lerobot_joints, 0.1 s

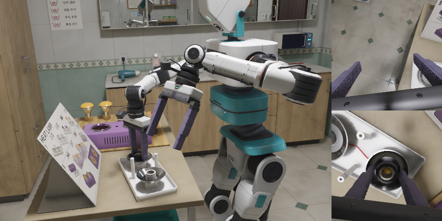R joints 75 -4 -81 58 -108 90 35, 509 53 66, -1 0 -100, 44 -90 -1, 62. L joints 95 77 -79 118 -108 89 59, 490 403 269, 47 17 -87, 34 -94 0, 128. Torso joints 383. Base. Camera 697 1232 625, -24 -92 -30, -96 26 -4
{"right_j1.pos": 74.7, "right_j2.pos": -4.0, "right_j3.pos": -80.9, "right_j4.pos": 58.1, "right_j5.pos": -107.8, "right_j6.pos": 90.4, "right_j7.pos": 34.8, "right_grip.pos": 48, "left_j1.pos": 95.4, "left_j2.pos": 76.7, "left_j3.pos": -79.1, "left_j4.pos": 117.6, "left_j5.pos": -107.6, "left_j6.pos": 88.7, "left_j7.pos": 59.1, "left_grip.pos": 100, "t1.pos": 383.1, "forward.pos": 0.0, "left.pos": 0.0, "turn_left.pos": 0.0}

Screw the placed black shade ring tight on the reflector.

{"right_j1.pos": 74.9, "right_j2.pos": -4.0, "right_j3.pos": -81.1, "right_j4.pos": 58.4, "right_j5.pos": -107.9, "right_j6.pos": 90.2, "right_j7.pos": 33.7, "right_grip.pos": 48, "left_j1.pos": 95.4, "left_j2.pos": 76.7, "left_j3.pos": -79.1, "left_j4.pos": 117.6, "left_j5.pos": -107.6, "left_j6.pos": 88.7, "left_j7.pos": 59.1, "left_grip.pos": 100, "t1.pos": 383.1, "forward.pos": 0.0, "left.pos": 0.0, "turn_left.pos": 0.0}
